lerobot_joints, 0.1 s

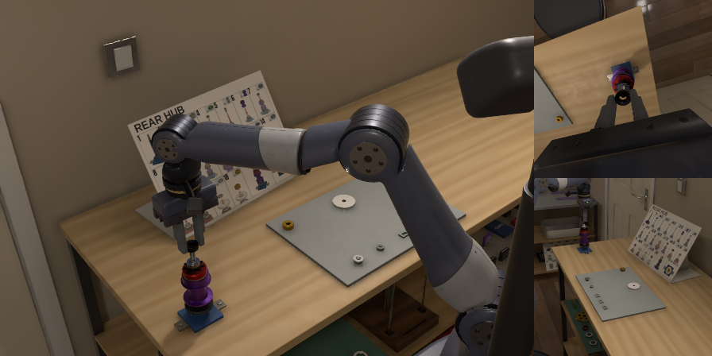R joints -35 41 51 0 89 -146, 509 317 193, -1 0 -100, -1 100 0, 27. Torso joints 426. Base. Camera -347 741 938, 69 -49 -54, -60 -80 -4
{"j1.pos": -35.0, "j2.pos": 40.7, "j3.pos": 50.8, "j4.pos": 0.5, "j5.pos": 88.7, "j6.pos": -145.6, "grip.pos": 24, "t1.pos": 425.6, "forward.pos": 0.0, "left.pos": 0.0, "turn_left.pos": 0.0}

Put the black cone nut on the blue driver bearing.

{"j1.pos": -35.0, "j2.pos": 41.2, "j3.pos": 53.1, "j4.pos": 0.5, "j5.pos": 85.9, "j6.pos": -145.6, "grip.pos": 0, "t1.pos": 425.7, "forward.pos": 0.0, "left.pos": -0.1, "turn_left.pos": 0.0}
